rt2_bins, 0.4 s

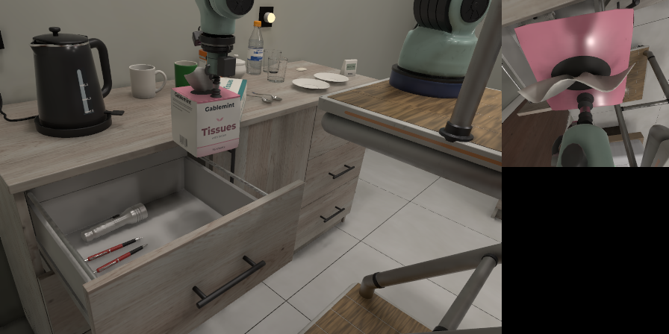R 524 371 369, 0 0 -100, 0 -100 0, 0. Camera -45 849 602, 61 -64 -47, -70 -71 7

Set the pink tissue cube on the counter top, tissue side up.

0 149 128 143 128 128 128 255
